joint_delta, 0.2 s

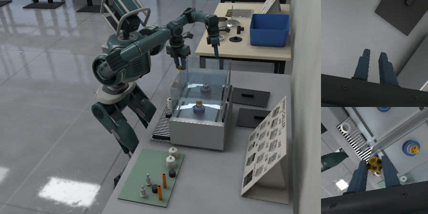R joints 129 33 -98 90 -53 95 -23, 428 -106 366, 2 16 -99, 99 -12 0, 27. L joints 123 66 -106 109 -80 95 -109, 432 328 243, 13 4 -99, 49 -87 3, 18. Torso joints 265. Base. Camera 1195 -1469 1158, -46 70 -55, 85 51 -7

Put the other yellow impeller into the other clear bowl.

R487395476394491467550474 L501500501499501501500500 T499 B500500500
